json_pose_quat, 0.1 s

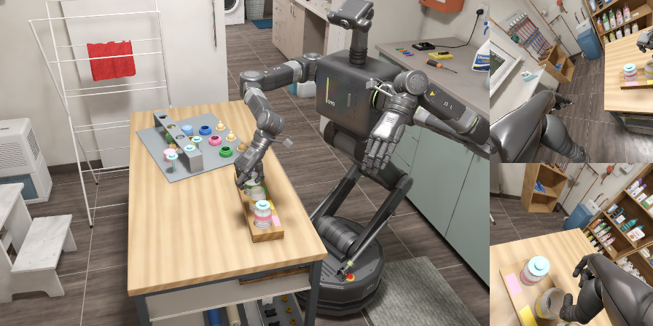R 579 99 136, -2 1 -100, 100 8 -2, 21, tips 17 22 106, 17 72 108, 7 44 68, -10 41 61, -22 41 54. L 351 396 316, 0 0 -100, -97 -25 0, 96, tips 15 12 123, 21 -106 124, 4 -106 125, -13 -107 122, -28 -104 102. Base. Camera 1201 979 950, -47 -69 -55, -82 57 -2
{"right": {"position": [0.579, 0.099, 0.136], "rotation": [0.010, -0.680, -0.733, 0.001], "gripper": 0.021, "thumb": [0.017, 0.022, 0.106], "index": [0.017, 0.072, 0.108], "middle": [0.007, 0.044, 0.068], "ring": [-0.010, 0.041, 0.061], "little": [-0.022, 0.041, 0.054]}, "left": {"position": [0.351, 0.396, 0.316], "rotation": [0.000, 0.789, -0.614, 0.001], "gripper": 0.096, "thumb": [0.015, 0.012, 0.123], "index": [0.021, -0.106, 0.124], "middle": [0.004, -0.106, 0.125], "ring": [-0.013, -0.107, 0.122], "little": [-0.028, -0.104, 0.102]}, "base": [0.000, 0.000, 0.000]}

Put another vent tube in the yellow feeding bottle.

{"right": {"position": [0.571, 0.026, 0.135], "rotation": [0.011, -0.761, -0.648, 0.000], "thumb": [0.017, 0.021, 0.106], "middle": [0.007, 0.044, 0.073], "ring": [-0.010, 0.041, 0.063], "little": [-0.021, 0.038, 0.058]}, "left": {"position": [0.351, 0.396, 0.317]}}
